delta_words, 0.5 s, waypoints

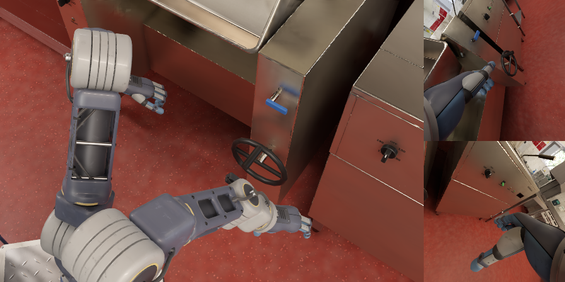R 131 1038 419, 0 100 0, 99 0 16, 81, tips 13 -10 103, 18 89 104, 3 90 105, -11 90 102. L -189 1095 777, 0 100 0, -99 0 -16, 0, tips 53 -81 66, 19 -69 89, 4 -73 94, -11 -71 91. Camera 1842, -1 85 52, 100 1 0

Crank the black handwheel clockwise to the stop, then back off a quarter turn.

R left 3 near 28 tipaway 0 L right 13 down 15 near 16 tipaway 1 cw 3 tipleft 3t501501501i500501500m500501499r500505498
